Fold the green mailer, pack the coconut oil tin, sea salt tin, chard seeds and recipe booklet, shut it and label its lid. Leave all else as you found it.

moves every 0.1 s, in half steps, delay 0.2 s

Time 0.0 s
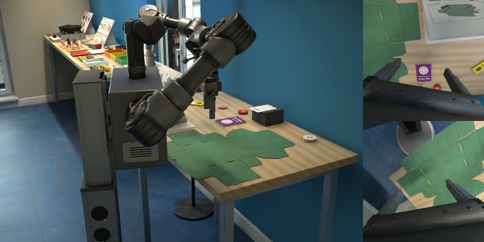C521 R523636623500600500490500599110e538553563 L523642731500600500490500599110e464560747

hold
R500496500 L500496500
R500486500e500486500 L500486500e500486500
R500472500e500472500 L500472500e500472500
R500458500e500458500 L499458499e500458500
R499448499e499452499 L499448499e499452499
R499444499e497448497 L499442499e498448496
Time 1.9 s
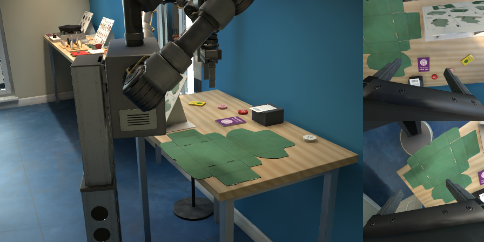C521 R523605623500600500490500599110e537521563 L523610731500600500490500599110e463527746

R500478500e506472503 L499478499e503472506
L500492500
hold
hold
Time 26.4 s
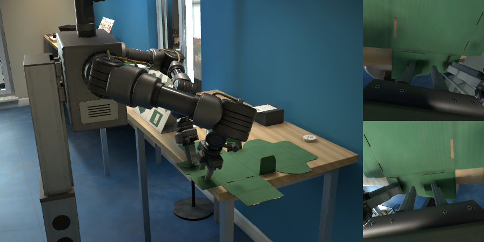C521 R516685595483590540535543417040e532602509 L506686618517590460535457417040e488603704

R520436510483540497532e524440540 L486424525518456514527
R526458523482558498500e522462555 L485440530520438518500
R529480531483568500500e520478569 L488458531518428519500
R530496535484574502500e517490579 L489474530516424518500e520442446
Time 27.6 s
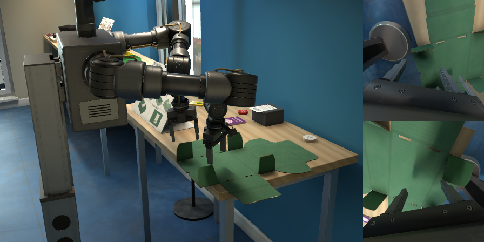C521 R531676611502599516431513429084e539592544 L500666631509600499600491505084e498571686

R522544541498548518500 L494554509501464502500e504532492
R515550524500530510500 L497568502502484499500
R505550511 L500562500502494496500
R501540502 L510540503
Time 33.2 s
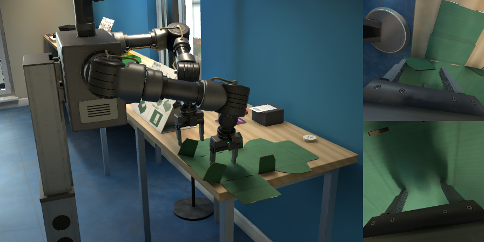C521 R536690621494599516408500461084e536602553 L508672642505600502593495536085e496573693

L566502527500498503500
L562514525500500503500
L554520520500500503500
L544524517500500503500
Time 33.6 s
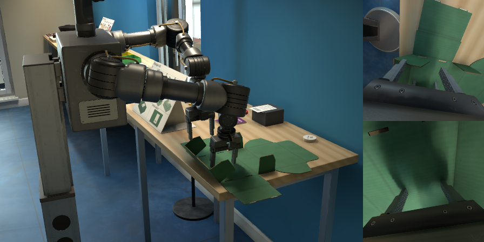C521 R536690621494599516408500461084e536602553 L519670646502600501593497536084e495571693

L535526514498500501500
L521520509498500501500
hold
L504510502
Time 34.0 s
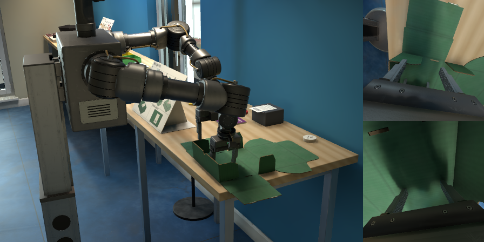C521 R536690621494599516408500461084e536602553 L527672649500600499593501536084e496574692

hold
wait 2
R497484502498500501460
R495450506497502500460
R495406513497504500460e513432511
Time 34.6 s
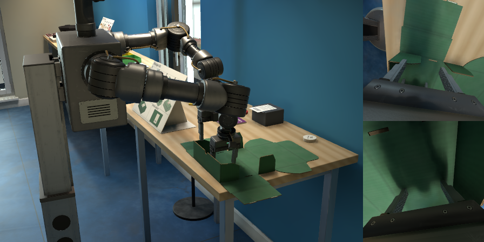C521 R536690621494599516408500461084e536602553 L528673649499600499593501536084e496574692

R487386512496504498460e514394517
R452402498496504498470e511398509
R417434483e507422503
R408488475e503466500
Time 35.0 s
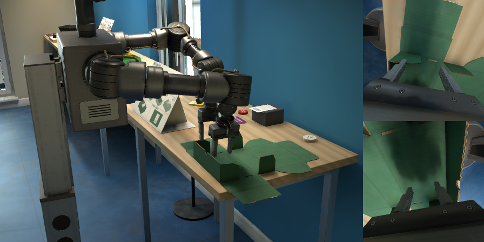C521 R534673623495599514407500464044e538585555 L528673649499600499593502536084e496574692

R424526476e500502500
R454556484
R483560493
R499544498
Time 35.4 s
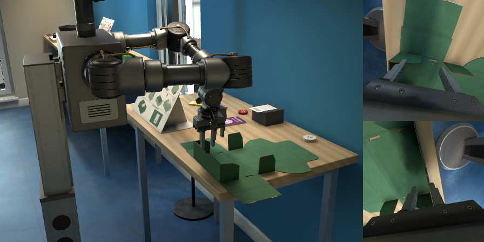C521 R518671618496599513407501465032e538584555 L528673649499600499593501536084e496574692

R500520500
hold
hold
hold
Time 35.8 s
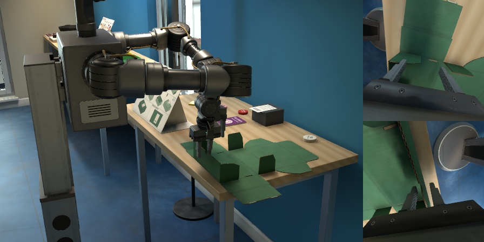C521 R517678618495599513407500464032e538588555 L528673649499600499593502536084e496574692

R502502499500500500468
hold
hold
hold
hold
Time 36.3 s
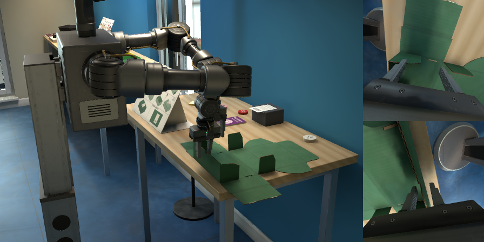C521 R517678618495599513407500464021e538588555 L528673649499600499593502536084e496574692

hold
hold
hold
L501504502
R501506502 L507482503
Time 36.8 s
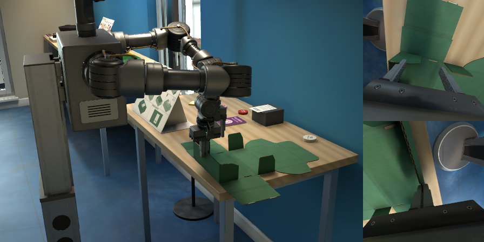C521 R517678618495599513406500465003e538588555 L528673649498600499593502536084e496574692

R501510502 L519458509
R501516502 L555458522
R501520502 L591478534500500503500e510488463
R501522502 L615498543e518506436
L617508544498502504500
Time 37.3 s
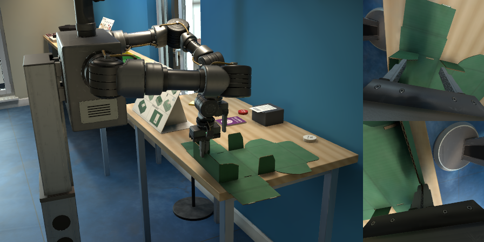C521 R517678618496599513406500465003e538588555 L534666651500600500593501536084e497570690

L587532531498502504500
L553554519498500504500
L521570509498500504500
L508566504498500504500
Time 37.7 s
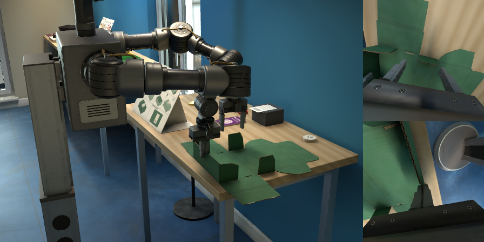C521 R517678618495599513406500465003e538588555 L552669658496600498593505535084e500578675

L492546499500500503500
L485522493
L487506495
hold
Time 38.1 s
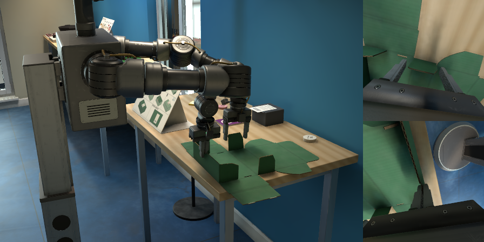C521 R517678618495599513406500465003e538588555 L552679658493600497593507535084e500585672

hold
hold
L483486490500502503500
L468466483500504503500
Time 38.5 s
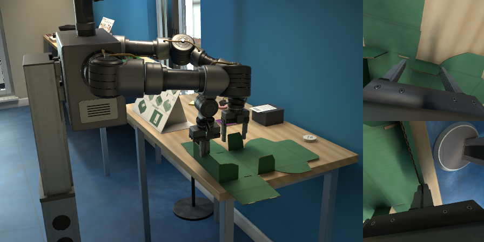C521 R517678618495599513406500465003e538588555 L552679658495600498593506536085e500584673

L452458478
L442462478
L433474475
L430486474498500504500e489474547
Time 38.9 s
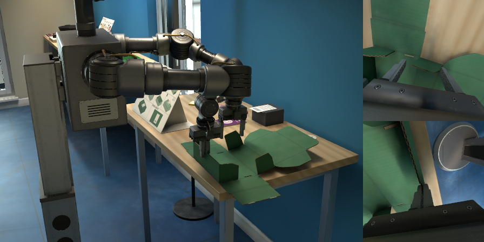C521 R517678618495599513406500465003e538588555 L547673655496600498594504534086e499576682

L428502475498500501500
L431514476500500500500
L438520478502500499500
L446520482502500499500
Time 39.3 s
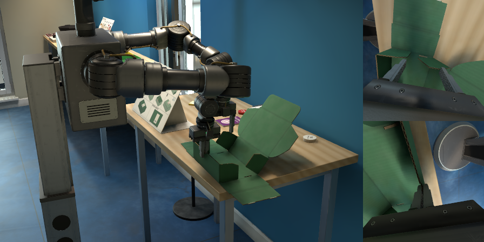C521 R517678618495599513406500465003e538588555 L534669651498600499594502534085e496572690

L462522488500500500500
L477522492498500501500
L490520497
hold
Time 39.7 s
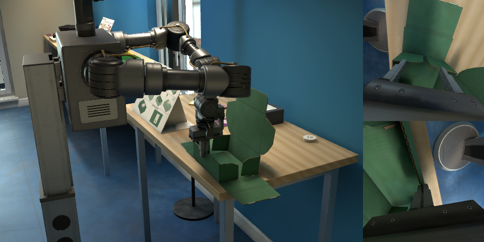C521 R517678618495599513406500465003e538588555 L525672647501600500594499534084e496574693

hold
hold
R504522502498500501540
R504522502498500501540
R504522502498500501540
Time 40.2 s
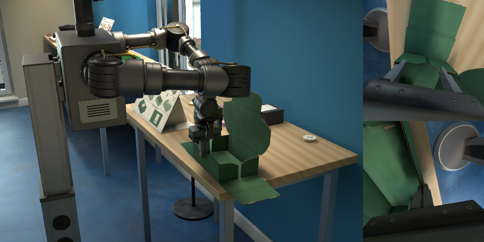C521 R517678618496599514406501465003e538588555 L524672647501600500594499534083e496574693

R502514503498500501540
R501500502500500500540
R500498500500500500536
hold
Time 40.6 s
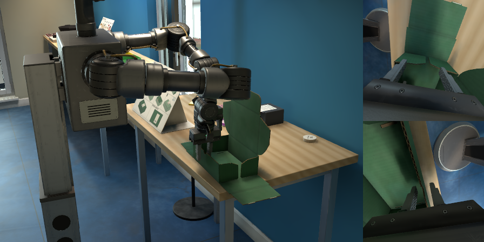C521 R517681618495599513406500465043e538590556 L524672647500600500594500534084e496574693

hold
hold
R503502500
hold
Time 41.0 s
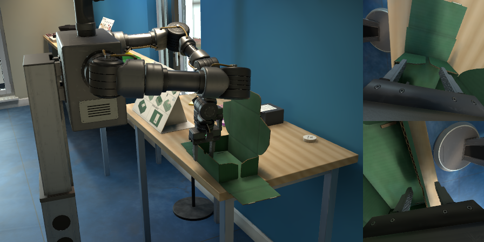C521 R517681618495599513406500465071e538590556 L524672647500600500594500534084e496574693

hold
R503486500497500500500
R503458500490500497500
R505432497484492494500e498424541
R508418487480480492500e494396543
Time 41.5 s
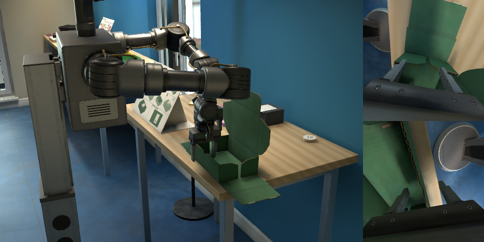C521 R517679618496599512406500465076e538587557 L524672647500600500594500534084e496574693

R516432474484460492500e494402522
R524460461492440496500
R529490452500426500500
R534500448501422502500
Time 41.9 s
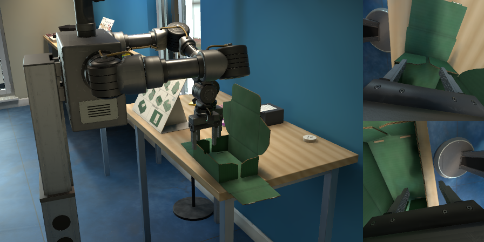C521 R518665615500600501414501449076e537570561 L524672647500600499594500534084e496574693

R533502449503420500500
R531502451503420500500
R531500451503420500500
R531500451503420500500
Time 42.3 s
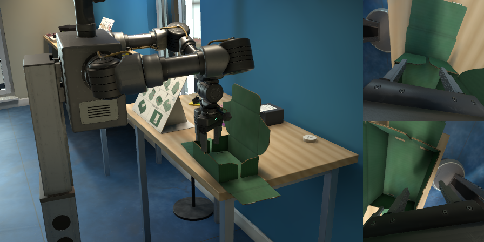C521 R524664605499600502451501413076e539568550 L524672647500600500594500534084e496574693

R531500451503420500500
R531502451503420500500
R531500451503420500500
R531500451502420499500
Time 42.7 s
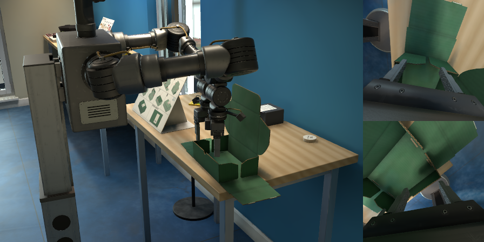C521 R530664595498600503503503400076e539567539 L524672647500600500594500534084e496574693

R531500451502420499500
R533502450501420502500
R537508439501428502500
R546520423503440500500e491498435
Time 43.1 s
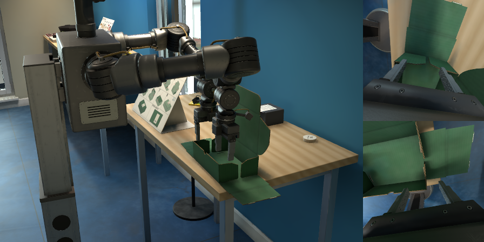C521 R535664586497600503553504415076e538565529 L524672647500600500594500534084e496574693

R549534411503474500500
R549548411503520500500
R544556417503558500500
R540560425501574502500
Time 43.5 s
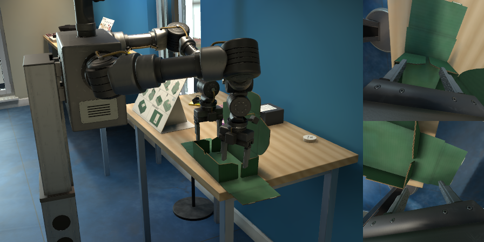C521 R543668571495600503576506435076e536567516 L524672647500600500594500534084e496574693

R531562441500566500500
R522564462500546500500
R512564482500526500500
R505560494
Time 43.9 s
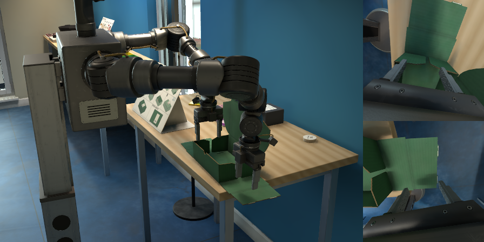C521 R550680557497600506541507409076e534577506 L524672647500600500594500534084e496574693

R501546504
R498524511
R496508518
R495502521
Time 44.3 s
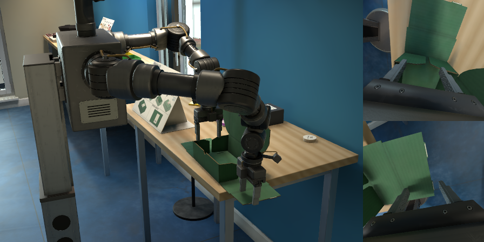C521 R551690556497600506534507406076e534583507 L524672647500600500594500534084e496574693

R497502517
hold
hold
R500470510508500501500
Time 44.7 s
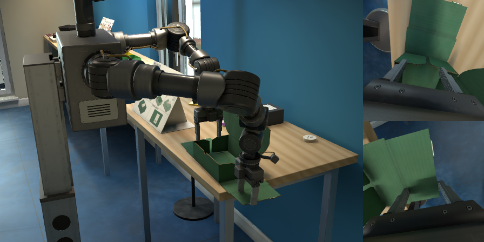C521 R550691558497600506534507406077e535584509 L524672647500600500594500534084e496574693

R498440514516500506500
R495422523520500508500
R492428533521500509500
R488436545521500509500
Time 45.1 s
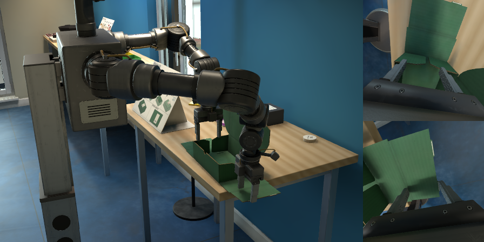C521 R550684559496599511534512407077e533579504 L524672647500600500594500534084e496574693

R487446547522500506500
R498466518515498504500
R512490479
R522530452501500502500
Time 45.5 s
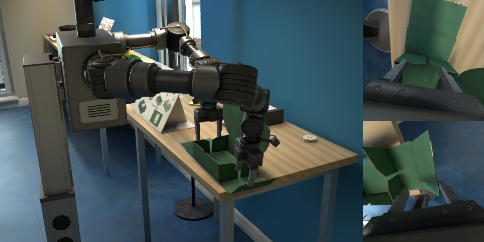C521 R547672566491597523533525409076e531575499 L524672647500600500594500534084e496574693

R522564445498500501500
R515584460497500500500e500538500
R507578483496500498500
R497550512
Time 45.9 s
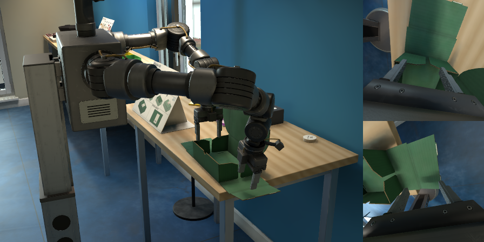C521 R551679557490597524533526409076e529580496 L524672647500600500594500534084e496574693

R491516531
R491468536
R492434533503500500500
R489408543510500503500
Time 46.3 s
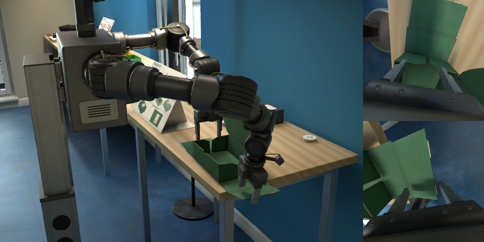C521 R550686559491597523533524409076e531583500 L524672647500600499594500534083e496574693

R484402553515500507500
R479406564517500507500
R478418572520500508500e498468501
R477434585524498503500e501482504
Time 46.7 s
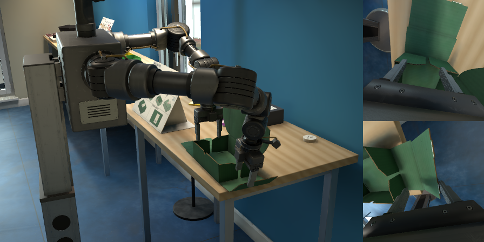C521 R547669567490595528533530410076e530575498 L524672647500600500594500534083e496574693

R481446597528498497500e504492509
R486462608531498492500
R493472603533498488500
R512478548526498484500
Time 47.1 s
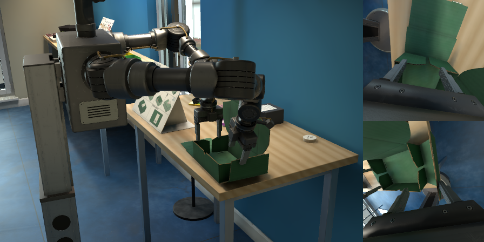C521 R543657583489590542533544416076e531572499 L524672647500600499594500534084e496574693

R540478484516500481500
R575488436510502473500
R594506418506502467500
R587520395500502473500
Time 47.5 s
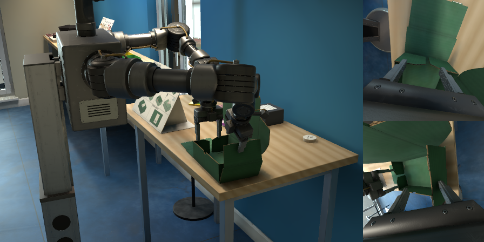C521 R546652589498583555539551424076e528575493 L524672647500600499594500534084e496574693

R567528381495502486500e457500437
R552540367491504494500
R549554366487506495500
R541574382485506496500
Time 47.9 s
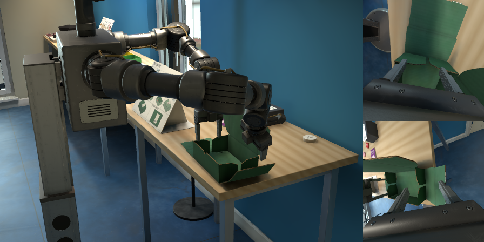C521 R561655569511583555546545423076e520576481 L524672647500600499594500534083e496574693

R534588410485506496500
R522592445487504495500
R511582475489504495500
R504552495
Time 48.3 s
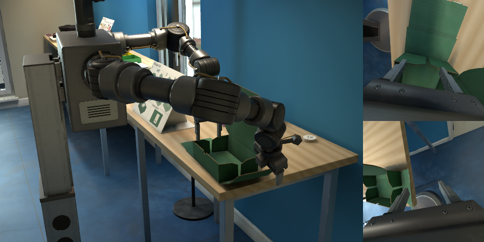C521 R569670547516587547544536418076e517581478 L524672647500600500594500534084e496574693

hold
hold
R501500502
hold
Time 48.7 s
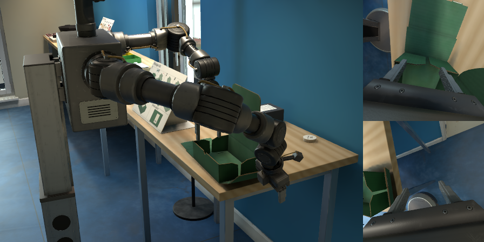C521 R569678545518588544544532416076e518584479 L524672647500600499594500534084e496574693

hold
hold
R504502502
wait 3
R494504529504498502500
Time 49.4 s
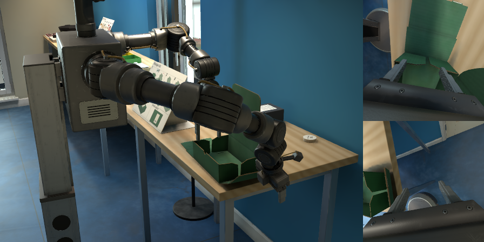C521 R569678545518588544544532416076e518584479 L524672647500600499594500534084e496574693

R482506557511496505500
R464494580530488511500e506516508
R453478585544484517500e496518498
R446470593547482518500e498522501
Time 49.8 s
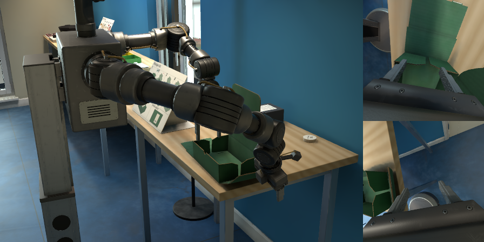C521 R567679552516586548545537419076e519586481 L524672647500600499594500534084e496574693

R447472602540484515500e507524513
R452480608527490510500
R458488609516494506500
R463494603
